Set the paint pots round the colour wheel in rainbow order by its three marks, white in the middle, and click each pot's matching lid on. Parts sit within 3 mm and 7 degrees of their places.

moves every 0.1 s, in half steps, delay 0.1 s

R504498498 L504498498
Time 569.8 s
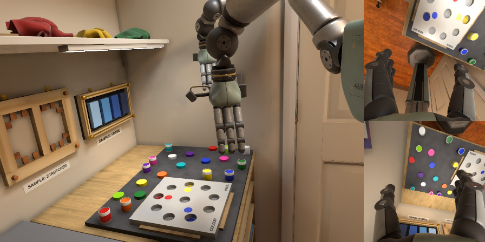C515 R526535517499600500497500400126t500425645i523574647m500574647r477574647e603445501 L523555402499600500503500600126t500576645i523426647m500426647r477426647e553464335

B501500504
B504499513
B507498525
R497498495 B511498538
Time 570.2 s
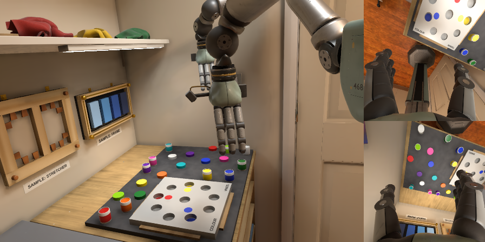C515 R520535513499600500501500400126t500425645i523574647m500574647r477574647e597445500 L522554398499600500499500600126t500576645i523426647m500426647r477426647e553464332

L497502495 B514498548
B517497558
B518497565
B519497570
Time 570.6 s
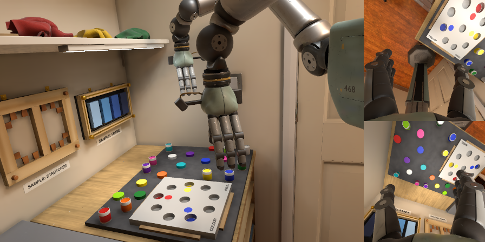C515 R493535491500600500518500402126t500425645i523574647m500574647r477574647e572445491 L515555378500600500482500598126t500576645i523426647m500426647r477426647e558464318

B521497575
B521497574
B521497574
B520497571
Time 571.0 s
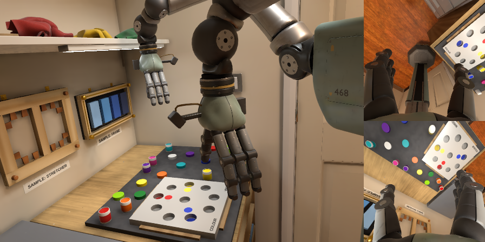C515 R466535455500600500540500408126t500425645i523574647m500574647r477574647e542445473 L513555350500600500460500591126t500576645i523426647m500426647r477426647e568464301

B518497563
B516498557
B514498549
B510498537
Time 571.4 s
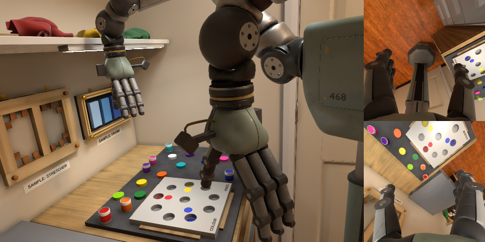C515 R451535423500600500556500417126t500425645i523574647m500574647r477574647e523445455 L515555328500600500444500583126t500576645i523426647m500426647r477426647e579464290

B506498524
B503499512
hold
hold
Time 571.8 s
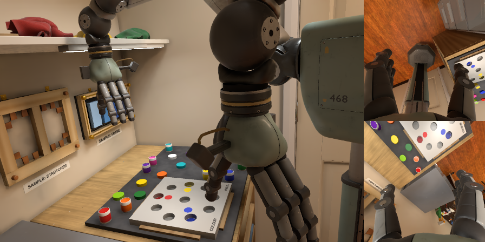C515 R448535415500600500559500420126t500425645i523574647m500574647r477574647e518445450 L517555323500600500440500580126t500576645i523426647m500426647r477426647e581464288

hold
hold
hold
hold
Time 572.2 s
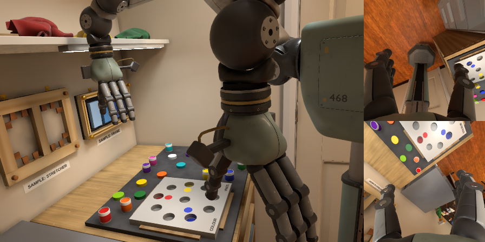C515 R448535415500600500559500420126t500425645i523574647m500574647r477574647e518445450 L517555323500600500441500580126t500576645i523426647m500426647r477426647e581464288

hold
hold
R504496500 L504496500
R504488500e494492494 L504488498e496492502
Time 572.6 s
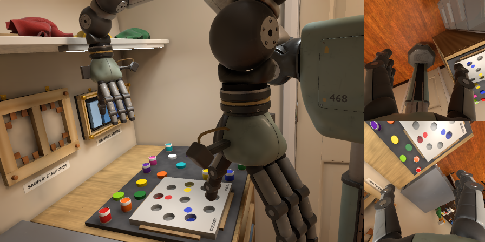C515 R448535415500600500559500420126t500425645i523574647m500574647r477574647e518445450 L517554323500600500441500580126t500576645i523426647m500426647r477426647e581464288

R504474498e494478494 L504476498e496478502
R504462498e494466494 L503462501e496466502
R504452500e496460493 L504452500e497460504
R505446502e500458491 L504446500e500456504
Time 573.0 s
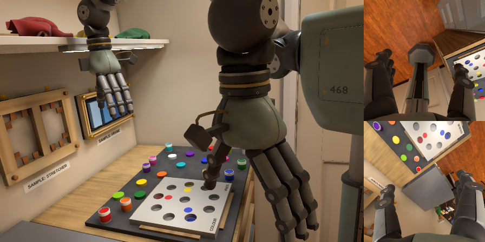C515 R448527415500600500559500420126t500425645i523574647m500574647r477574647e519438449 L517547323500600500441500580126t500576645i523426647m500426647r477426647e582457288

R503452501e496460493 L504454500e497460504
R503456501e494462494 L504458500e496460502
R502460499e494462494 L502460499e496462502
R504458498e494462494 L502460499e496462502
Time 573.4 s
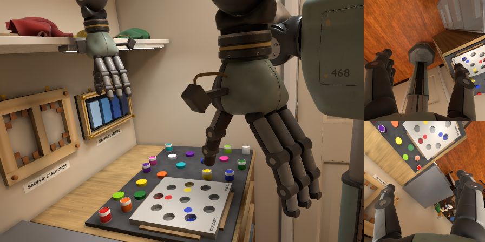C515 R448517415500600500559500420126t500425645i523574647m500574647r477574647e519428449 L517537323500600500441500580126t500576645i523426647m500426647r477426647e582448289

R504458500e495462496 L504460500e496462502
R504460500e495464496 L504460500e496464502
R504460500e494464494 L504460500e496464502
R504460500e494464494 L504462500e496464502
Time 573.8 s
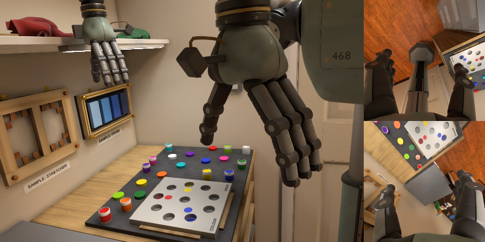C515 R448508415500600500559500420126t500425645i523574647m500574647r477574647e519419449 L517528323500600500441500580126t500576645i523426647m500426647r477426647e582439289

R504462500e493464495 L504464498e496464502
R504468500e490466499 L502468499e494468501
R504482500e490478499 L503482501e493480499
hold
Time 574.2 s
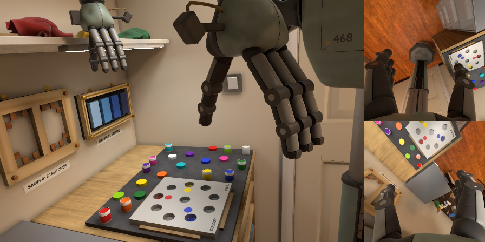C515 R448502415500600500559500420126t500425645i523574647m500574647r477574647e518412450 L517522323500600500440500580126t500576645i523426647m500426647r477426647e581432288

hold
R504496498
hold
hold
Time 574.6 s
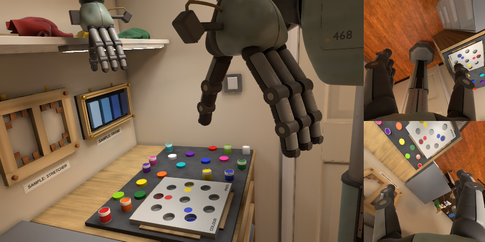C515 R448502415500600500559500420126t500425645i523574647m500574647r477574647e518412450 L516522323500600500441500580126t500576645i523426647m500426647r477426647e581432288

R515496508500496500500t500503500i500497500m500497500r500497500e500506512
R529498520500492500500t500507500i500493500m500493500r500493500e503512535
R552500538500490500500t500510500i500491500m500491500r500491500e509520568
R572502552500490500500t500510500i500490500m500490500r500490500e523524588
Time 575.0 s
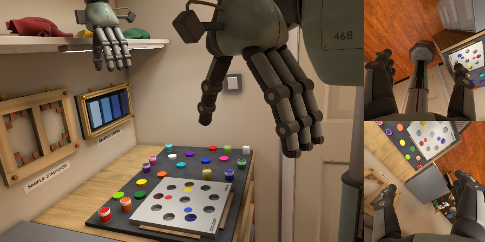C515 R453503419500600500563500423117t500431646i523567647m500567647r477567647e520414459 L516522323500600500441500580126t500576645i523426647m500426647r477426647e581432288

R585508563500490500500t500509500i500490500m500490500r500490500
R592514568500490500500t500507499i500489499m500489499r500489499
R591520567502492499500t500506499i500489499m500489499r500489499 L505498497
R589528563502492499500t500506500i500489500m500489500r500489500
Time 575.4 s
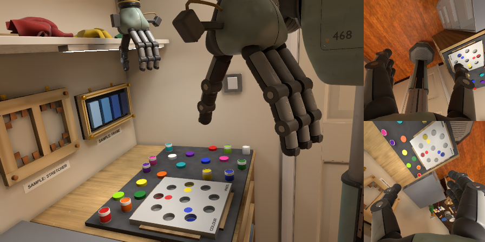C515 R472506434499600499569500427095t500441645i523553646m500553646r477553646e532420480 L517522323500600500441500580126t500576645i523426647m500426647r477426647e581432288

R585538561502490499500t500507500i500490500m500490500r500490500
R581546561502490499500t500508499i500489500m500489500r500489500
R579556557501492497500t500509500i500495500m500495500r500495500e559530550
R575564555501490497500t500510500i500495500m500495500r500495500e560526543
